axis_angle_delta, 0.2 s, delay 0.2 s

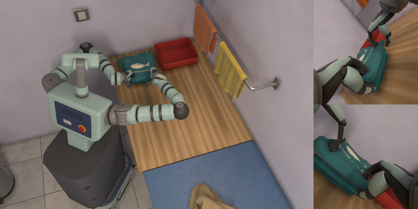R 545 -198 885, 30 27 -92, 74 54 40, 37, tips 13 15 104, 18 64 105, 3 64 105. L 454 -95 885, 24 -4 -97, -97 -1 -24, 37, tips 12 -15 104, 18 -64 105, 3 -64 106. Base. Camera -532 -741 2265, 52 25 -82, 42 -91 0

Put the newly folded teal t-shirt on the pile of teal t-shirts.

right position: -0.7 -1.1 0.0; rotation: -0.75 0.66 0.01 2.2; gripper: 3.7; thumb: 0.0 0.0 0.0; index: 0.0 0.0 0.0; middle: 0.0 0.0 0.0
left position: -1.4 -0.3 0.0; rotation: 0.02 0.01 -1.00 4.3; gripper: 3.7; thumb: 0.0 0.0 0.0; index: 0.0 0.0 0.0; middle: 0.0 0.0 0.0
base: 0.0 0.0 0.0
